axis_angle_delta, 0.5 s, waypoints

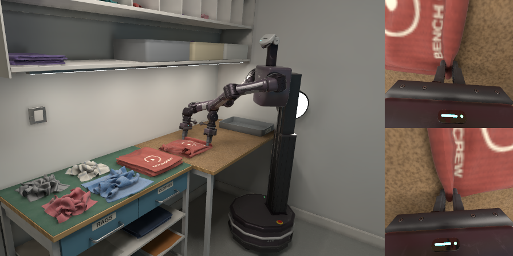R 641 -138 818, 12 14 -98, 65 74 18, 14. L 468 10 819, 12 14 -98, -65 -74 -18, 14. Base. Camera 764 1987 1517, -8 -96 -28, -100 8 3

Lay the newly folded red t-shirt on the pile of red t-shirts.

right position: 0.3 0.4 -0.3; rotation: -0.65 0.61 0.44 0.2; gripper: 0.6
left position: 0.3 0.5 -0.2; rotation: 0.03 1.00 0.07 0.2; gripper: 0.8
base: 0.0 0.0 0.0
